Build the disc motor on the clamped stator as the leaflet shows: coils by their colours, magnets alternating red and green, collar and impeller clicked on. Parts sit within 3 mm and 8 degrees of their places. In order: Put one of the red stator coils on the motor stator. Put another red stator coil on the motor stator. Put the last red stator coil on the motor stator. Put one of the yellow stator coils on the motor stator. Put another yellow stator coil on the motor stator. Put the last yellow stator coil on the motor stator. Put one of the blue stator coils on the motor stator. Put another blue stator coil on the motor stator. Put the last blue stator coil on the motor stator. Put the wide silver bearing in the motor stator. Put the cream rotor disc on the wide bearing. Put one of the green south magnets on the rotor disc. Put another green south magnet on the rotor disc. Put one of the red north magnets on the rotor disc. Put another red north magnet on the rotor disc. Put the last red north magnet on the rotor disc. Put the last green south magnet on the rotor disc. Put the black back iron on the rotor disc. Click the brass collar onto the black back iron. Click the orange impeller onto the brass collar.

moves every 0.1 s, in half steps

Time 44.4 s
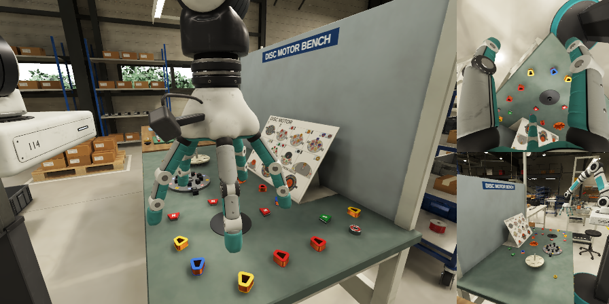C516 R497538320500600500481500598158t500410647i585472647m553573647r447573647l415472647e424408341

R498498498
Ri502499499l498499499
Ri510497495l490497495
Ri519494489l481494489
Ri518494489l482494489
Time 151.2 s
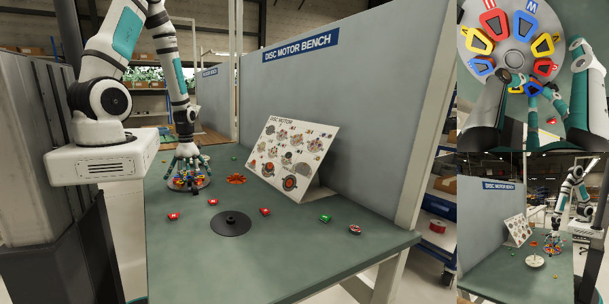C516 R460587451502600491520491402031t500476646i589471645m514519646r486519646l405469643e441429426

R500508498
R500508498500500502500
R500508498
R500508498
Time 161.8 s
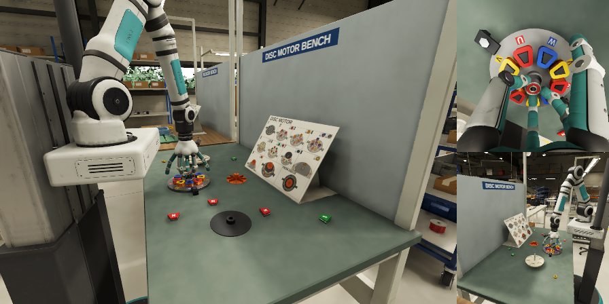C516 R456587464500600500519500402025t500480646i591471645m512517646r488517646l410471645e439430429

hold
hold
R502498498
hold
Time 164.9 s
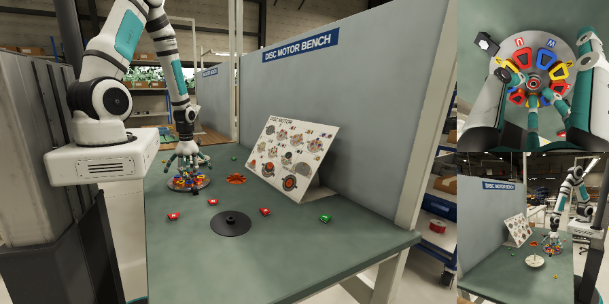C516 R457586464500600500519500402035t500475646i602467638m515521646r485521647l399467638e439430430

R496448525i511496492l488496491
R492448560500496500500i508497493l491497493
R489450595500494500500
R487458618500494500500l497499498
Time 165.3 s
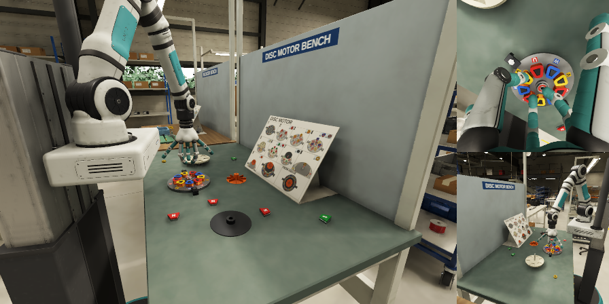C516 R455575481500600500522500402036t500474646i611464630m515521646r485521647l388464630e434427427

R486464628500494500500
R489472630500492500500i501500499
R491478630500492500500
R496486627502492500500l499500499
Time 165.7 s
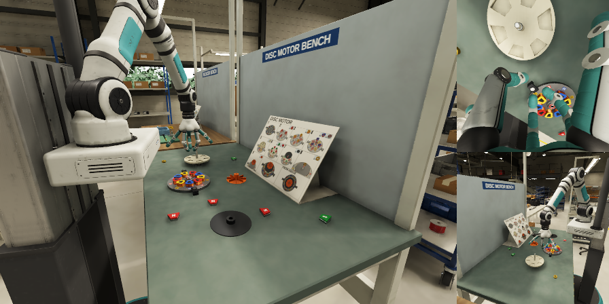C516 R453570510501600499527499404036t500474646i612464629m515521646r485521647l388464630e433433438

R503496621502492502500
R512510600502492502500
R515522573502492500500
R511526541502490500500
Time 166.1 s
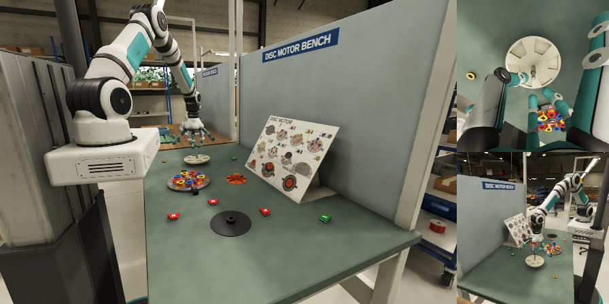C516 R455573530500600499533499406036t500474646i613464629m515521646r485521647l389464631e435445452

R505524515502488500500
R502512502
hold
R500498498
hold
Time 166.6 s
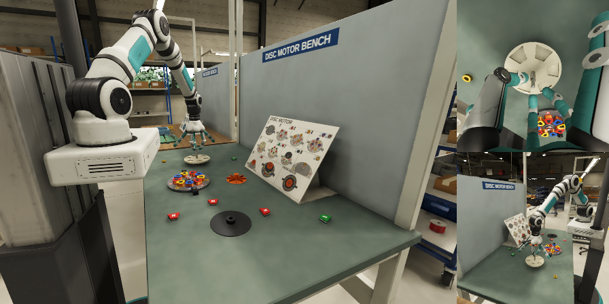C516 R456575531500600500537500407036t500474646i613464629m515521646r485521647l389464631e436448455

R500502498t500501500m499499500r501499500
R499518496t500504500m498497500r503496500
R499536496502498502500
R499542496t500504500m497496500r503496500
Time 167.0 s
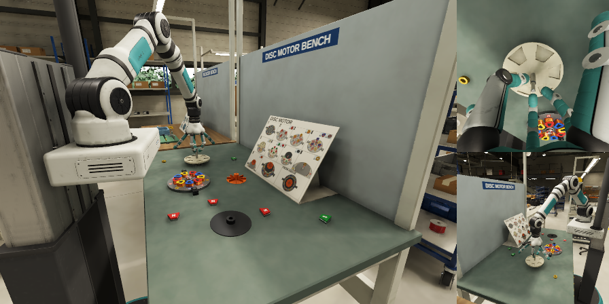C516 R456580531500600500538500407030t500477646i613464629m514519646r487518647l389464631e436450456

R500534498500500500500t500504500m497496500r503496500
R500520498t500504500r503496500
R500506498t500504500m497496500r503496500
Rt500504500m497496500r503495500
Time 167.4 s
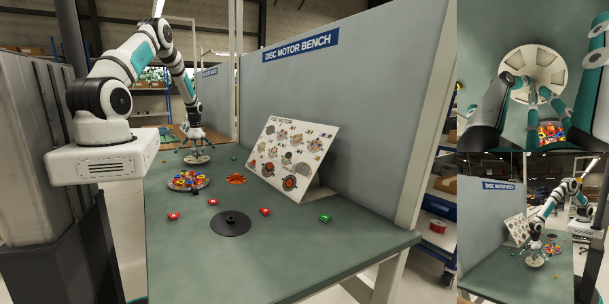C516 R456585531500600500538500407020t500482646i613464629m511515647r490514647l389464631e437452458

Rt500504500m497496500r503495500
Rt500504500m497496500r503495500
Rt500504500m497496500r504495499
Rt500504500m497496500r501499499
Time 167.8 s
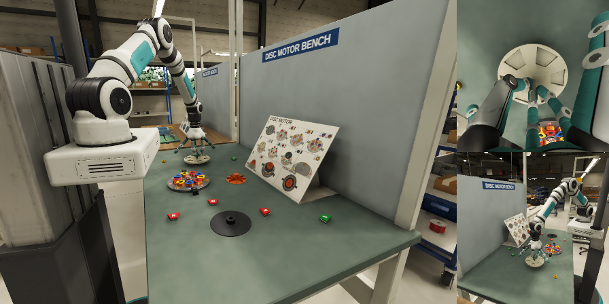C516 R456585531500600500538500407010t500486647i613464629m508511647r493510648l389464631e437452458

Rt500499500m497495500
R500496498t500503498m498497498r503496497
R500492498t500508495i497501503m495494495r507491495l501500501
R498480498t500512493i494502505m494493493r508490494l505501504
